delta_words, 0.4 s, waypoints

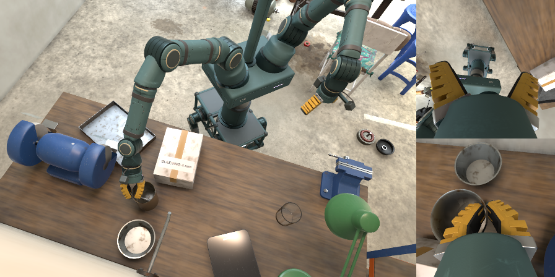R -191 1031 292, 4 71 -70, -100 0 -5, 3. L 474 794 575, 0 100 0, -88 0 -47, 87. Camera 1124, 8 88 47, 100 -9 0

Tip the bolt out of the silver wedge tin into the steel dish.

R left 1 up 15 near 2 tipaway 0 close 3 L right 0 open 1
